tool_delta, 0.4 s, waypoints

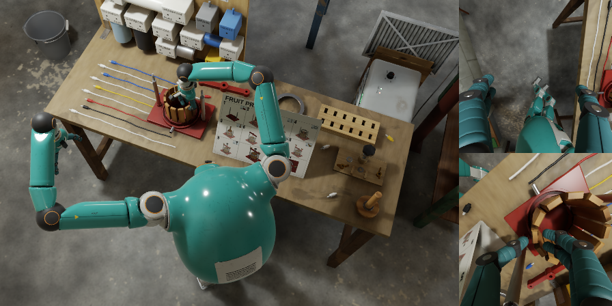R -140 1605 1014, -3 100 1, -62 -3 78, 22, tips 0 -20 145, 12 19 147, -12 19 147. L -562 1456 698, 0 100 1, 49 -1 87, 126, tips 0 75 145, 12 -74 147, -12 -74 147. Base. Camera 1771, 2 90 44, 100 -3 0

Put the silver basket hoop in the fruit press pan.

R470487385507499537516t500492500i500508500m500508500 L500500500 B500500500
